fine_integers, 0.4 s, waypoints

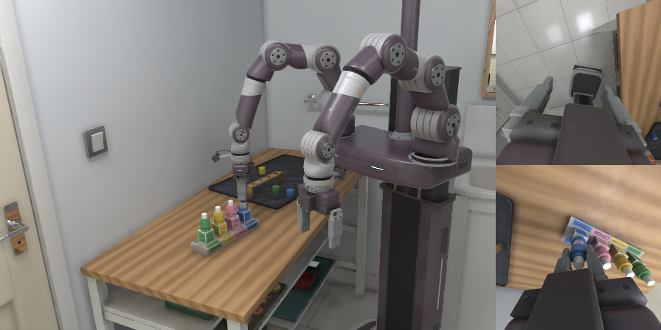R 369 -328 129, 1 0 -100, 63 77 0, 31. L 482 172 212, 0 0 -100, 0 -100 0, 94. Base. Camera 1182 909 742, -53 -78 -32, -82 58 -5
36896,-32782,12895,10549,29480,-17,3078,48235,17215,21178,-31399,2,40,9400,0,0,0

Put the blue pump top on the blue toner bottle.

36876,-32739,12094,10576,29522,53,2092,48232,17220,21178,-31404,2,25,9400,1,6,-1
